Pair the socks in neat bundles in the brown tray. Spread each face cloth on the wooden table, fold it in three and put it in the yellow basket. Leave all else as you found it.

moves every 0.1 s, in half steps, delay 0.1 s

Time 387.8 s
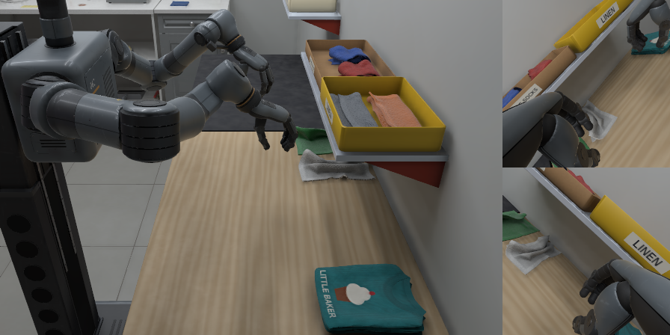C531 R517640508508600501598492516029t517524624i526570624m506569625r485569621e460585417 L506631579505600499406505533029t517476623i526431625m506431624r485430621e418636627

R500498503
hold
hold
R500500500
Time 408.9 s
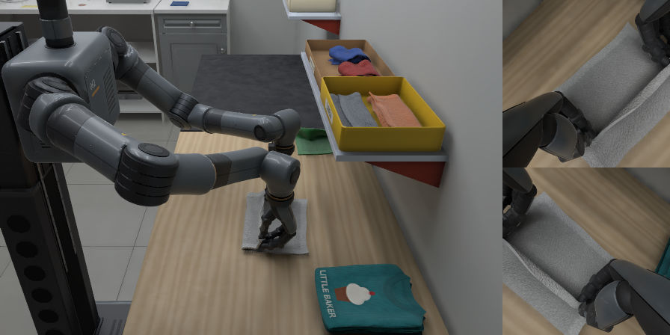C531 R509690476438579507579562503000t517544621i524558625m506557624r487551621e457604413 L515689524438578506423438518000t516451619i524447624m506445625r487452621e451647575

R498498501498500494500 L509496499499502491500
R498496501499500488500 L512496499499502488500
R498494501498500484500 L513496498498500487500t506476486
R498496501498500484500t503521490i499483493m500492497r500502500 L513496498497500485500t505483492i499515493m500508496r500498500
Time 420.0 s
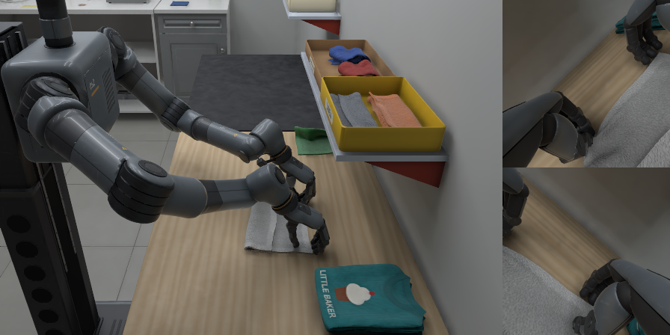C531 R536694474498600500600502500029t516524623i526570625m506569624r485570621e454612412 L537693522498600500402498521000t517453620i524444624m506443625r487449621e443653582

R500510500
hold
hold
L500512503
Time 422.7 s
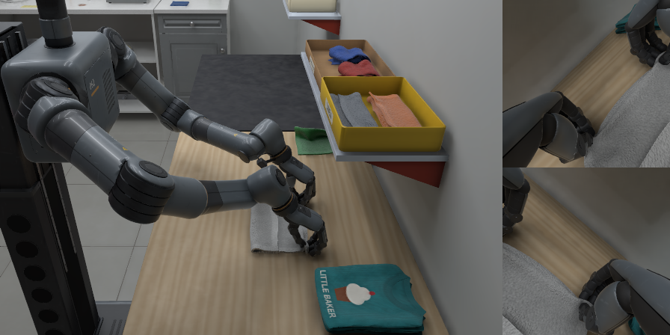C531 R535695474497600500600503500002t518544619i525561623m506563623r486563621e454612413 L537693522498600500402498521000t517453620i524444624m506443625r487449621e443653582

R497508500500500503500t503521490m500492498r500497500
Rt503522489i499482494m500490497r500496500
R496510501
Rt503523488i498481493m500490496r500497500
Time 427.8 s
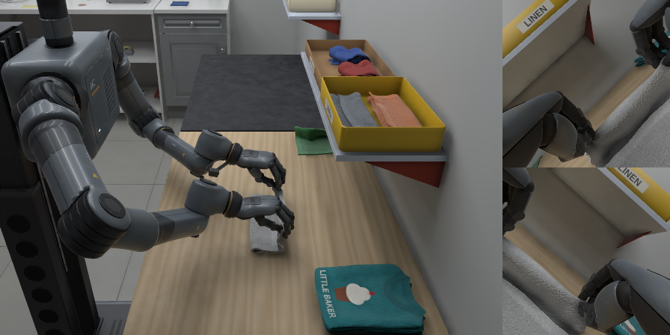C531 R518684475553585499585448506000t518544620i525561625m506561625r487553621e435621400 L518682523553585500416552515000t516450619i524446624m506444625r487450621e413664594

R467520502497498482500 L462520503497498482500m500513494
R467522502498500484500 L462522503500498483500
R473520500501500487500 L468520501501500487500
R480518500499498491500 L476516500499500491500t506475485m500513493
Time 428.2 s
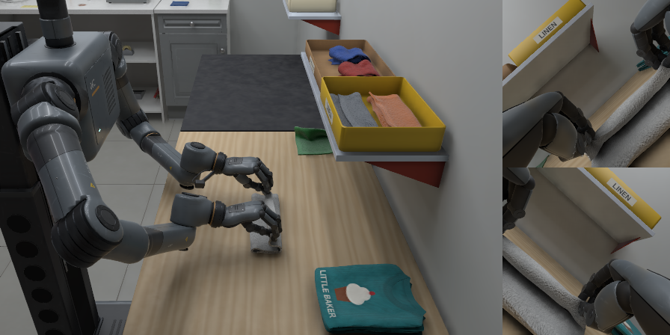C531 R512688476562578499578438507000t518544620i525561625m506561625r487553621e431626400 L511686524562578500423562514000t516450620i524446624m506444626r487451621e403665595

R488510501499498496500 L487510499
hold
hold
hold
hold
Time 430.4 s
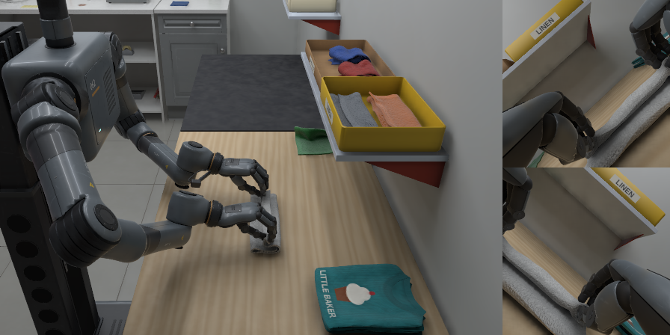C531 R510688476555583499583445507007t517537623i525559624m506560624r486560621e431624399 L509687524555583499418555514002t517461623i524443624m506442624r487443621e402665595

R496496501500500517500t500494500i501505500m500505500r500505500 L494498499500500517500t500508500i501493500m500493500r499492500
R493498500500500517500 L494500499500500517500m500495500
R491498501501500519500 L493498500501500519500
R487498502501498522500t500498500i500503500m500503500r500503500 L488498501501500522500m500499500r500499500
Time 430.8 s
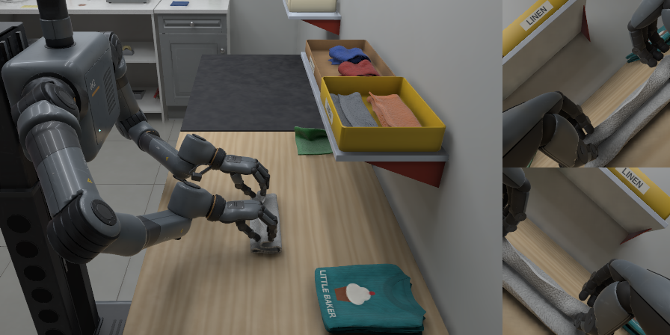C531 R508688476543590499590457507021t517528624i525565624m506565624r486566621e432620398 L507687524543590500411543514020t517471624i525436624m506435624r486435621e405665594

R481498501499498526500t500498500r500503500 L483498500500502524500t500503500i500497500m500497500r500497500
R477500502500500527500 L479500498501502529500e519496499
R474500502501500529500r500501500 L476500498501500529500e521498495
R472500503500498530500t500497500i500503500m500502500r500502500 L474500499501500529500t500502500i500498500m500498500r500498500
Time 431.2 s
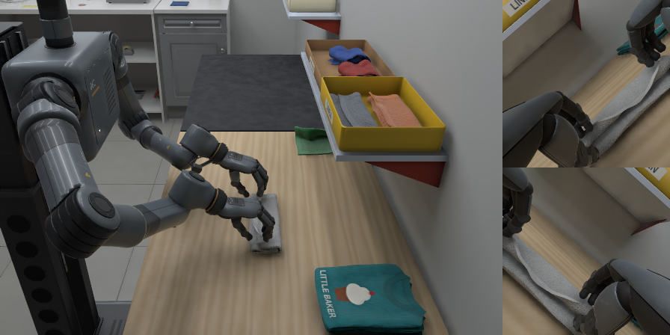C531 R504688477528596500596472508025t517526623i525567624m506568624r486568621e432616397 L503687524528596500405528515024t517474624i525433625m506433624r486432621e407665594

R474500504499498526500 L477500499502500526500t500503500i500497500m500498500r500498500
R478500504500500520500e509478499 L480498497500500520500
R487498502499500513500 L488498497499500513500
R495496504499498506500 L498496497
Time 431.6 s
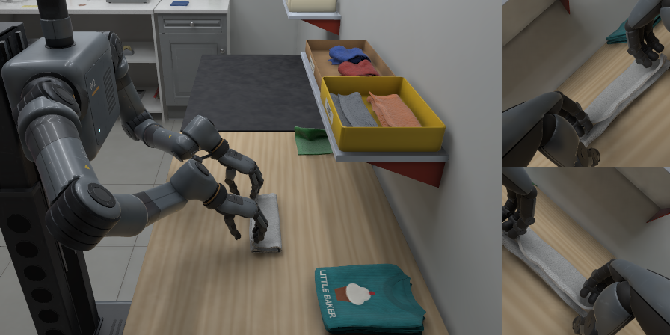C531 R498688477509600500599491508030t517524623i526570624m506570624r485570621e434612397 L498687523510600500402510515030t517476624i526430625m506430624r485430621e410665592

R504490505500496500500 L506490495501502502500
R509484506500496497500t500498500i500501500m500502500r500502500 L511484495500502497500t500501500i500499500m500498500r500498500
R511482505499496496500 L512482496501502494500
R510486503499496496500t500499500 L510486497501502494500t500501500i500499500
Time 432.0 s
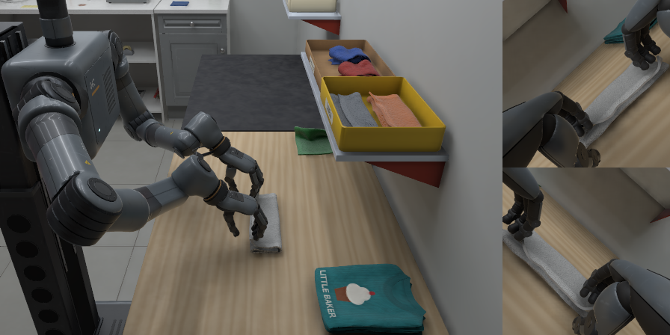C531 R498686478508600500599492511031t516523623i526570624m506570624r485571621e435610397 L498685523508600500402508516031t517477624i526429625m506430624r485429621e412665591

L506492498
R501498502
hold
hold
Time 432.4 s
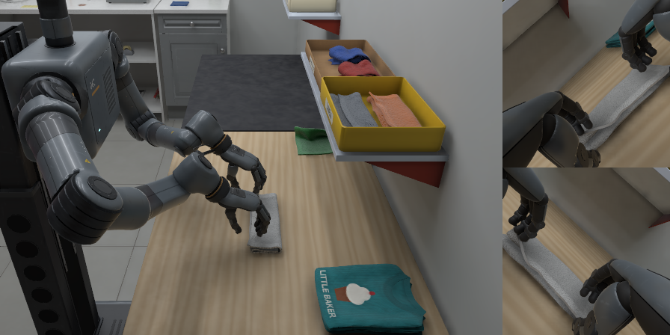C531 R499684479510600500599490512033t516522623i526571624m506572624r485572621e435609397 L500683522510599500402510517033t517478624i526429625m506428624r485428621e413665590

R500500500
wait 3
L498494501498500501500
L498488501
L498488501500500503500
L498488501498500504500
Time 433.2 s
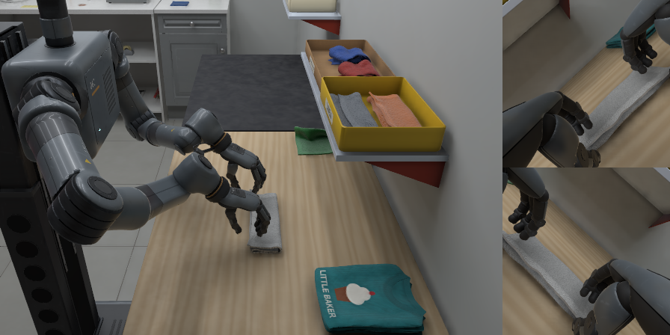C531 R499684479510600500599490512033t516522623i526571624m506572624r485572621e435609397 L499681522509600500402509517033t517478624i526429625m506428624r485428621e414665590

L498488501498500504500
L498488501
L500492500
hold
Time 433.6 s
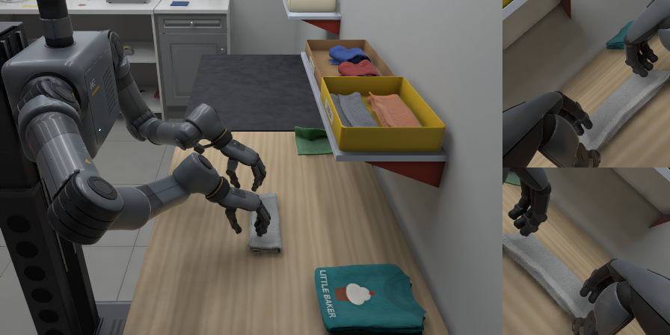C531 R499684479510600500599490512033t516522623i526571624m506572624r485572621e435609397 L499679522508600499402508517033t517478624i526429625m506428624r485428621e414664590

hold
R510500500500500503500 L510502500501500504500
R523500501499500506500 L523502501500502507500
R536500501500500510500 L536502499501502509500
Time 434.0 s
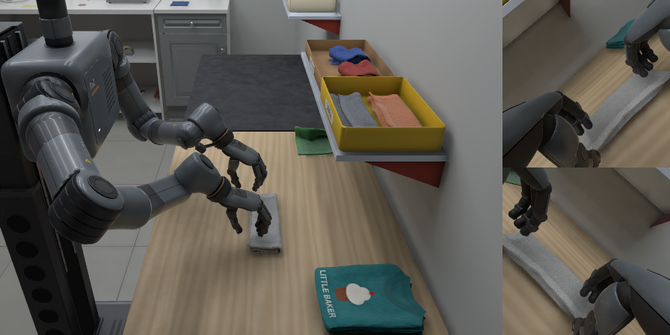C531 R500684478509600500599492512033t516522623i526571624m506572624r485572621e435609397 L500679522506600499402506517033t517478624i526429625m506428624r485428621e415664589

R541498502499500513500t500502500i500499500m500498500r500498500 L545506497503502510500t500498500i500502500m500502500r500502500
R543498501501500514500t501504499m500499500 L545508497501502512500t501494499i500503500
R540498501499500513500t501513497i500494499m500497499 L542512499503502510500t500499500i500502500
R538502502499500513500t500501500i500501500m500500501 L540514498503500510500t500494499i500503500m500502500
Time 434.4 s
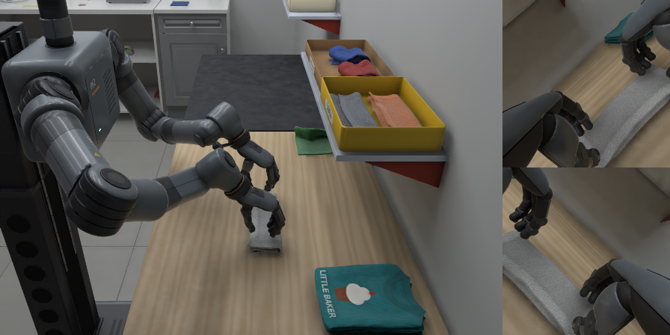C531 R509684479499600500599501512029t517525623i526570624m506570624r485571621e441608400 L509681522497600500402497519028t517475623i526431625m506430624r485429621e424663586

R538506502499500513500t501508499i500496500m500498500e534488523 L538516497501500509500t500502500i500499500m500501500
R536510501498500511500t500494502i500502501m500500501e531490522 L535520497501500509500i500499500
R530514500497500510500e525500521 L529522499500500507500t500503501
R519516499 L519520499
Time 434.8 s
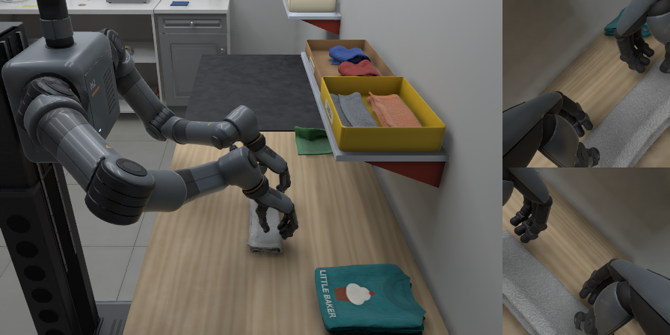C531 R516686479490599499599510512024t517529623i525568624m506569625r485570621e447606404 L517685521490599502402490519028t517475623i526431625m506431624r485430621e431660582

R507518500 L507520500500500500500
R502518499500500500500 L502518499
R500518500 L500518500
R503516500 L500516500
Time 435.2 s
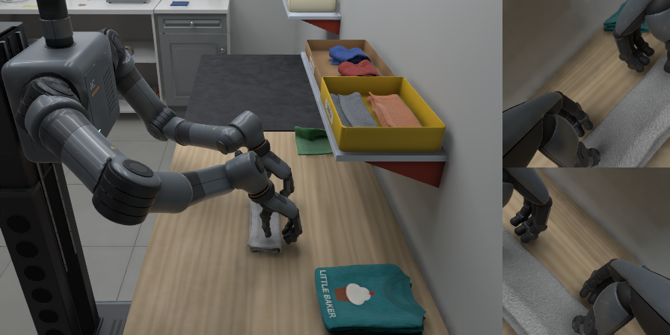C531 R518690479488599498598512513029t517524624i526570625m506570625r485570621e449609407 L519690521489599502402489519029t517476624i526430625m506431624r485430621e432660581

R503512500 L500512500
R500506500
hold
L500500500
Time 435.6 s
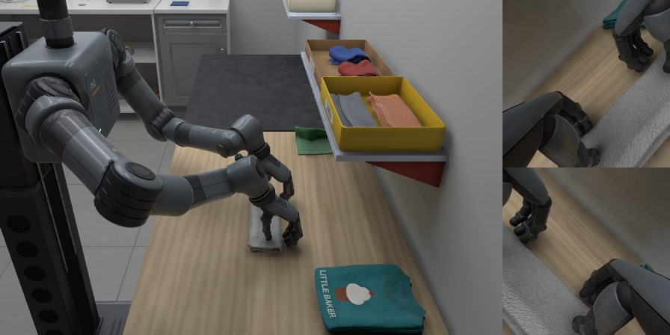C531 R518692479488599498598512513029t517524624i526570625m506570625r485570621e449610407 L519691521489599501402489519029t517476624i526430625m506431624r485430621e432660581

hold
hold
R500502500 L500502500
R500504500 L500504500t500500499
R498506501 L498506501
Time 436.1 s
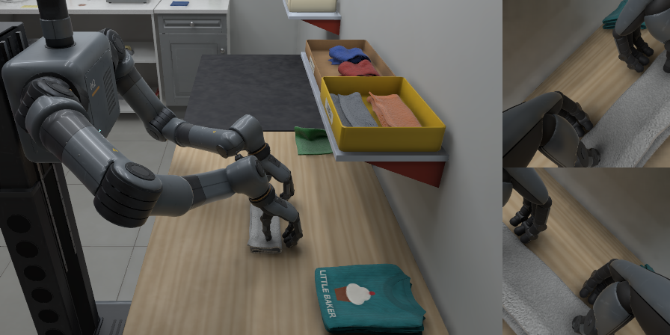C531 R518693479488599498599512512029t517524624i526570625m506570625r485570621e449610407 L519692521489599502402489519029t517476624i526430625m506431624r485430621e432660581

R498508501 L498508501
R499508498
R499508498 L500506500
hold
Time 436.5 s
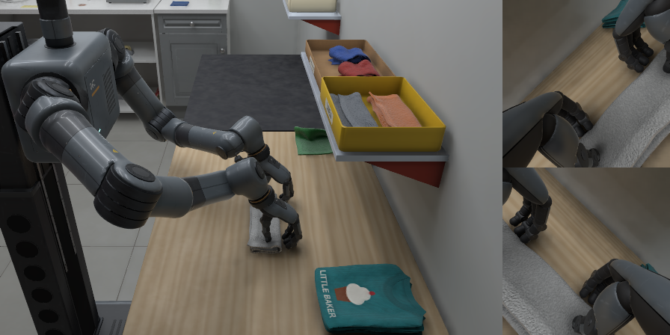C531 R518694479488599498599512513029t517525624i526570625m506570625r485570621e449611407 L519693521489599501402489519029t517476623i526430625m506431624r485430621e431661581

R500506500t499499500 Lt500500501
R500508500 L500506500
Rt500501500m500499500r500497500 Lt500499501i500502500m500501500r500502500
R497506500t501506499i500497499m500498499r501493500 L498506501t500495499i500503499m500502499r501506500
R496506498t501514497i499493499m500496499 Lt501482495i499510497m500506498r501507500
R496506498t503525492i499486496m500493497 L497506502t503469489i499517495m500510497
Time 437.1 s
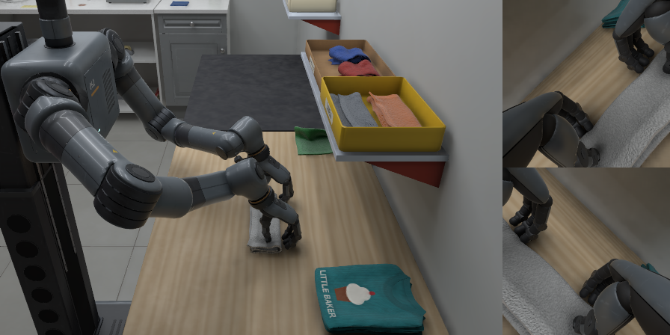C531 R518694479488599498598512513027t516525623i526569625m506569625r486567621e449611408 L518693521489599501402489519027t517475624i525432624m506432624r486432621e431661581

R499506498t504535486i499482494m500490497 L497506502t504466486i499518494m500510497
R499506498t504529487i499484494m500491497r500498500 L498506501i499515495m500509497r500503500
R498506497i499485495m500492498r500497500 L498506501t504477489i499515495m500508498r500503500
R498506497t504524488i499484494m500491497r500497500 L497508502t504477489i499516495m500509498r500504500
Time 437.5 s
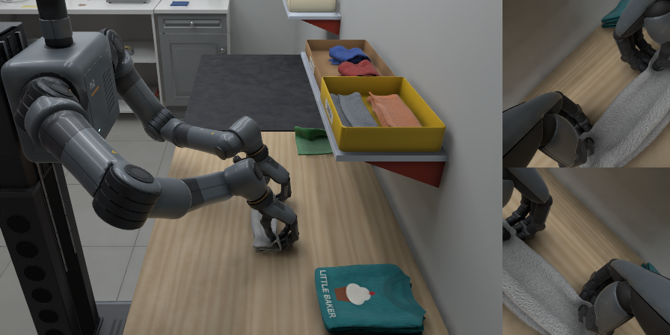C531 R517694479488599498599512513004t517541620i525561623m506563623r486563621e449611407 L518693521490599501402490519004t517459620i525439623m506438622r486438621e430661582

R496506498r500497500 L497508502t504476489i499517494r500503500
Rt504524488i499482494m500490497r500497500 L495508504501500502500t504475488i498518493m500510497r500504500
R495508496 L494508502m500510497
R493508497t504525487m500489496r500498500 L494508502t504474487i498520493m500511497r500503500
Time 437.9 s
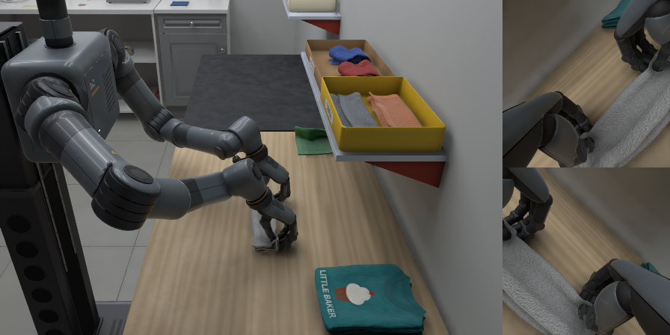C531 R517694479489599498599511512003t517542620i525561623m506562624r486559621e448611407 L517693522490599502402490519003t517459620i525439623m506439623r486442621e430661582

R493506497t504526486i498481492m500488496r500498500 L494508502i498520492m500511496
Rt504527486r500498500 L494508505t504473486i498521492m500512496r500502500
R495508496i498480492
R495508496r500498500 L495508504t504472485
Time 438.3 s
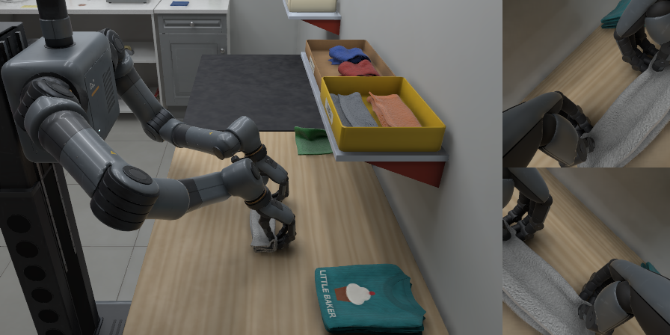C531 R516694479489599499599511513003t517542620i525561624m506561624r486558621e448611406 L517692522490599502402490519003t517459621i525440624m506440624r487444621e430661582

R495508496 L495508504i498521491m500512495r500502499
R495508496
Rt504528485m500488495
Lt505471485
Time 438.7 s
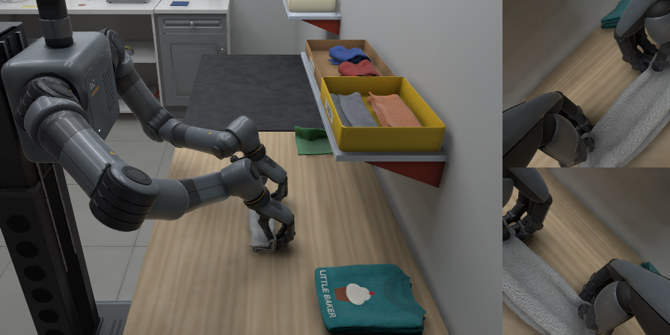C531 R515694479489599498599511513003t517542621i525560624m506562624r487556622e448611406 L516692522490599501402490519003t517459621i525441624m506441624r487446621e429661582

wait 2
R495502496 L495504504i498522491m500512495
R492494496 L492496503
R492482496 L491486501
R492470499i498479491r500499499 L491474501t505470484m500513495r500501500
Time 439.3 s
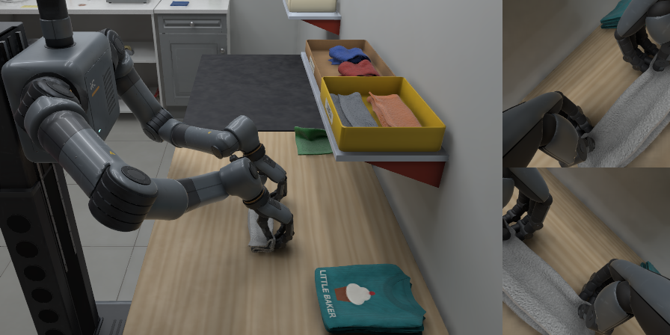C531 R515693479488599498599512513003t517542621i525561624m506562624r487556622e447611406 L515692522490599502402489519002t517460621i525441625m506441624r487446621e429662582

R492460499500500497500 L491464501502500499500i498522490
R493454500 L491456501t505469484r500501500
R493452500m500487495 L494454502r500501500
R496450498499500498500 L496452501499500498500m500513494
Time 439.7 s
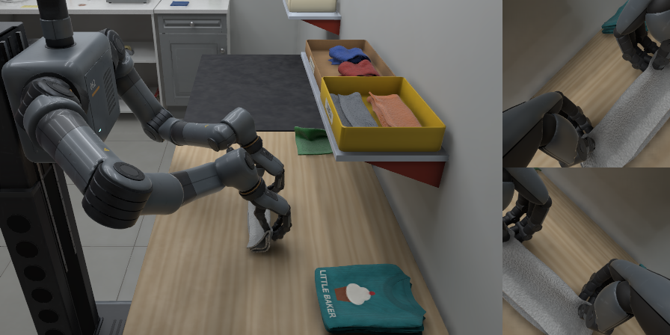C531 R513684479490599499599510512003t517542621i525560624m506561624r487555621e446606403 L513683522490599502402490519002t517460622i525441625m506442625r487447621e430661582

R497448500 L496450501i498523490r500501500
R497444500500500497500e493468490 L496446501500500497500t505469483
R496438498500500497500r500499500e494462492 L497438500500500497500
R496432498499500496500 L499432498500500497500
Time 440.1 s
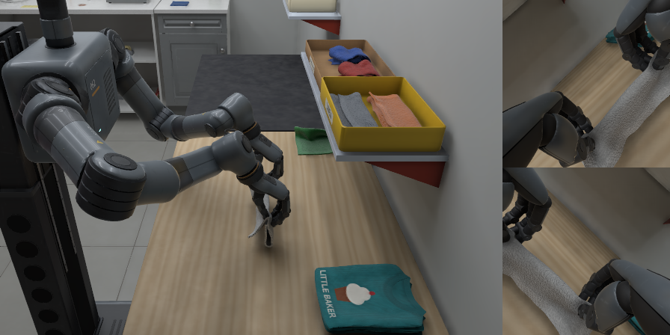C531 R512674479491600499599509512003t517542621i525560624m506561625r487555621e444601401 L513674522492600502402491519002t517460622i525441625m506442625r487448621e432660582

R497428500499500496500 L500428500500500497500t505468483
R497428500500500497500 L498426501499500496500
R499438498500500497500 L497438500r500501500
R499456498500500497500 L498456501500500497500
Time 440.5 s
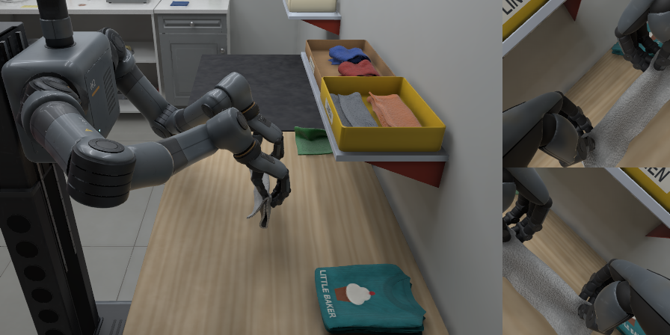C531 R512658479495600499599506512003t517542621i525560624m506561625r487555621e442592399 L512657521495600501402495518002t517459622i525441625m506441625r487448621e438657579

R500476500 L501474502i498524489m500514493
hold
hold
hold
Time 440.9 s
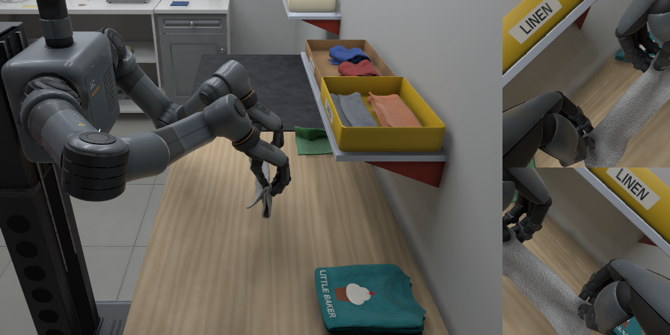C531 R512653479496600499599504512003t517542621i525560624m506561625r487555621e441591399 L512652521496600501402496518002t517459622i525441625m506441625r487449621e440656578

hold
hold
hold
L500500500
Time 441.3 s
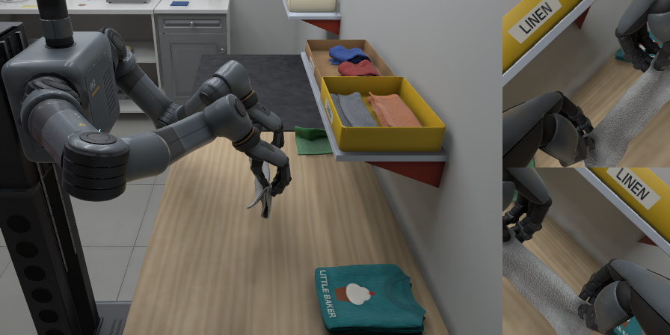C531 R512653479496600499599504512003t517542621i525560624m506561625r487555621e441591399 L512652521496600501402496518002t517459622i525441625m506441625r487449621e440656578

hold
hold
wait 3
R500482500 L500484500
R500464500 L500466500499502498500
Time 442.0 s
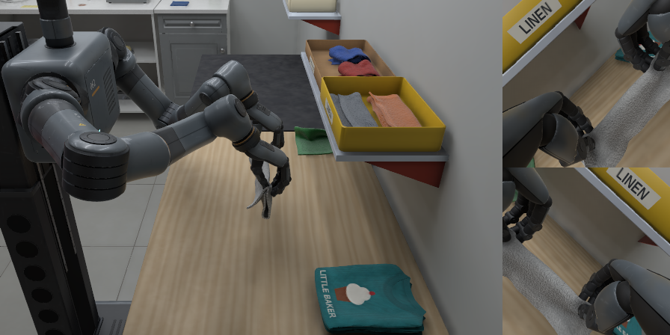C531 R512653479495600499599505512003t517542621i525560624m506561625r487555621e441591399 L512652521496600501402495518002t517459622i525441625m506441625r487449621e440656578

R500446500502498499500 L500446497
R500434503500496497500e492464499 L500432497e543466501
R501426502 L502424496e551454510
R502424503 L504426499499502498500e546458501
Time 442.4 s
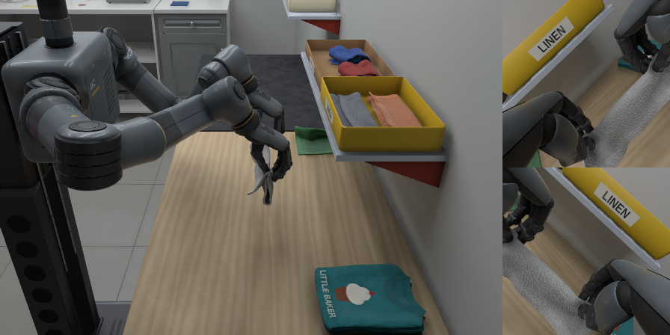C531 R512641479497600499599503514003t517542621i525560624m506561625r487555621e440586398 L513640521497600501402497519002t517459622i525441625m506441625r487449621e446652577

R504426502502498499500 L504428499
R506428501500498497500 L506428498499500498500
R504430499500498497500 L505428496499500496500e537456493
R506430501500498497500 L506430498e542442521
